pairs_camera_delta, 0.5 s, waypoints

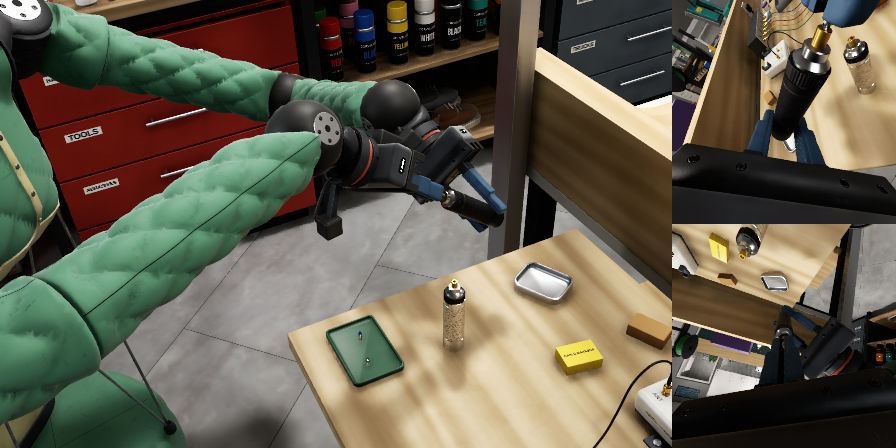R 121 -42 953, 75 25 61, -62 -4 78, 3. L 210 -13 1026, 63 73 -26, -59 67 46, 27. Camera 778, -9 -78 -62

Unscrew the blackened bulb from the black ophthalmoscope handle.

R: position x=-1 y=-1 z=+0 rotation rx=+3.8 ry=+1.5 rz=+3.0 grip=+11 | L: position x=+0 y=+0 z=+1 rotation rx=-0.2 ry=+0.1 rz=+0.1 grip=-27
